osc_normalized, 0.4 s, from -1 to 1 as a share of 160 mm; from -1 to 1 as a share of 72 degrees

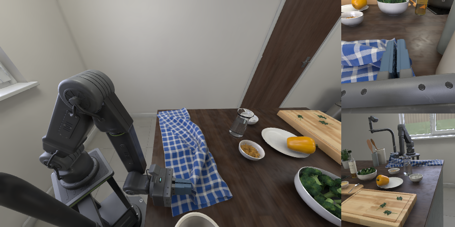R 234 -373 81, 62 -78 7, -78 -60 19, 3. Camera 83 -440 492, 59 55 -59, 69 -73 0

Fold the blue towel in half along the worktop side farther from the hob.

[-0.025, 0.028, 0.000, 0.008, -0.005, 0.000, 0.28]
